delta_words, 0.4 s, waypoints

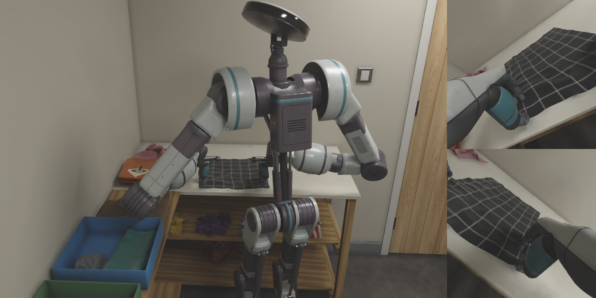R 201 996 1835, -1 100 0, -9 0 100, 22, tips 22 39 151, 30 80 153, 6 81 153. L -103 995 1836, 0 100 0, -2 0 -100, 33, tips 21 -31 153, 30 -85 155, 6 -84 154. Base. Camera 1815, 0 41 91, 100 0 0

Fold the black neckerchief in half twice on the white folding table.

R away 1 tipaway 0 open 1t499498502i500501501m500499500 L down 4 tipaway 0 open 1t500500500i500500500m500499500 B500500500
